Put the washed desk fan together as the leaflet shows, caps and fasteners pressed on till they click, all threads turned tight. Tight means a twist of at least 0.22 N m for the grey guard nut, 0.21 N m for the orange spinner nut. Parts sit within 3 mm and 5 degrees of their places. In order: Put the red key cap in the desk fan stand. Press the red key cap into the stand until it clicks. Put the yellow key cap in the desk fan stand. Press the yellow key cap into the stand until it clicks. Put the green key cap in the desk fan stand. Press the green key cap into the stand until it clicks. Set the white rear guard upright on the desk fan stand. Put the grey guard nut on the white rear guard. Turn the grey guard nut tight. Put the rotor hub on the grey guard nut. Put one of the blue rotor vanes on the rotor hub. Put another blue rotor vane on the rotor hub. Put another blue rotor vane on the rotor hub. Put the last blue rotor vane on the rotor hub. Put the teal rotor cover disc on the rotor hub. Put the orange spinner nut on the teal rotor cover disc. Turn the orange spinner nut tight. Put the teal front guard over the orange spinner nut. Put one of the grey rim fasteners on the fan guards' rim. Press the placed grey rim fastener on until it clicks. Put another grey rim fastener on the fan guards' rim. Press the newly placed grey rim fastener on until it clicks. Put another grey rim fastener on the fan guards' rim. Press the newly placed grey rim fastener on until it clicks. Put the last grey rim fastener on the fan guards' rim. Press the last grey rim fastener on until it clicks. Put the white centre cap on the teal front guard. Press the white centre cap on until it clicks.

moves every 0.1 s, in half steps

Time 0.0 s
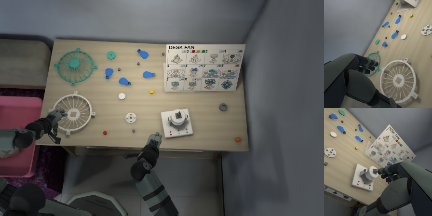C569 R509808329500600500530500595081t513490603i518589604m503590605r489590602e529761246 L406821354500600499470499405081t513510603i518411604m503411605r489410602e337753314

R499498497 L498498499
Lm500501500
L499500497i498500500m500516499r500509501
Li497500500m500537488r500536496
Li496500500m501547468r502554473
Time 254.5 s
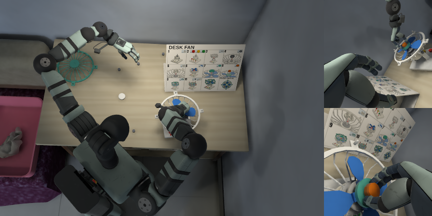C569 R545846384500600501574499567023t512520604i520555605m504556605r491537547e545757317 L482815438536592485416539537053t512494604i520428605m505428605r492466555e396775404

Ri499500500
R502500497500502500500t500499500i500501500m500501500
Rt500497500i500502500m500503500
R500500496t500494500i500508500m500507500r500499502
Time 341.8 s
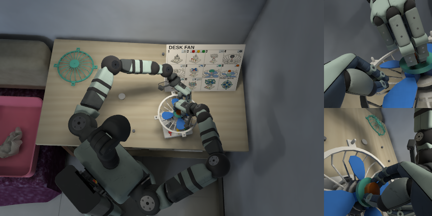C569 R544847384498600502430497571021t515523604i520556605m505557605r492536547e570772301 L552855397513582445410534529000t513466605i520459605m506459605r492465551e460795416

hold
hold
hold
hold
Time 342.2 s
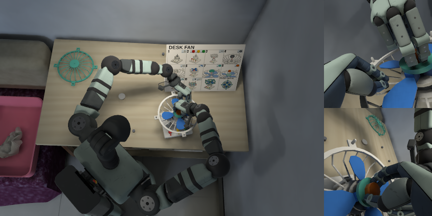C569 R544847383498600502430497571021t513523604i521555605m505557605r492536547e570772301 L552855397513582445410534529000t513466605i520459605m506459605r492465551e460795416

hold
hold
hold
hold
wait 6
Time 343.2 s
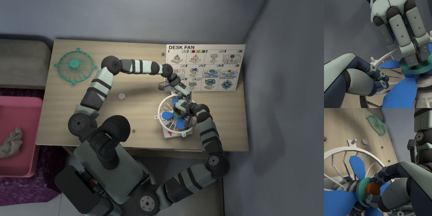C569 R544847383498600502430497571021t513523604i521555605m505557605r492536547e570772301 L552855397513582445410534529000t513466605i520459605m506459605r492465551e461795416

hold
hold
hold
hold
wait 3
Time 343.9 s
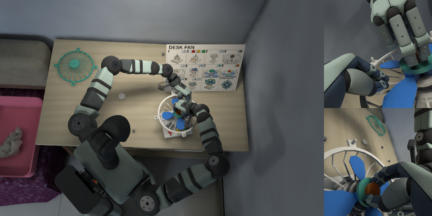C569 R544847383498600502430497571021t513523604i521555605m505557605r492536547e570772301 L552855397513582445410534529000t513466605i520459605m506459605r492465551e461795416

hold
hold
hold
hold
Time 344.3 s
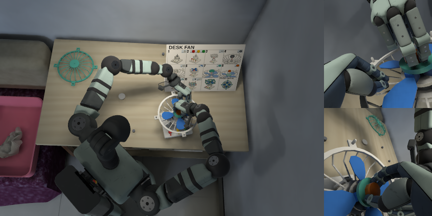C569 R544847383498600502429497571021t512523604i521555605m505558605r492536547e570772301 L552855397513582445410534529000t513466605i520459605m506459605r492465551e461795416

hold
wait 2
Rt495525490m500486493
hold
hold
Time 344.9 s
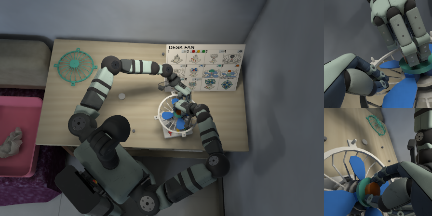C569 R544847383498600502429497571021t512523604i521555605m506558605r492536547e570772301 L552855397513582445410534529000t513466605i520459605m506459605r492465551e461795416

hold
hold
hold
hold
Rt496525490m499486494
hold
hold
hold
hold
hold
hold
Rt497525490i496486495
hold
hold
hold
hold
hold
hold
hold
Rt499525490m499485494
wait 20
Rt500525491m499485493
hold
hold
L497498498
L492498498
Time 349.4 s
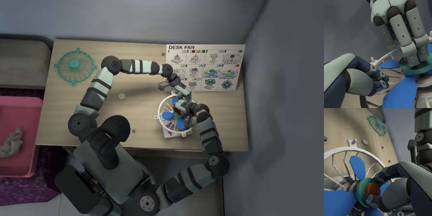C569 R544847383498600502429497570021t512523604i520556605m506558605r492536547e570772301 L551855397513582445410534529000t513466605i520459605m506459605r492465551e460795416

L489498495
L489498495e491504504
L490498496e491506504
L492498498
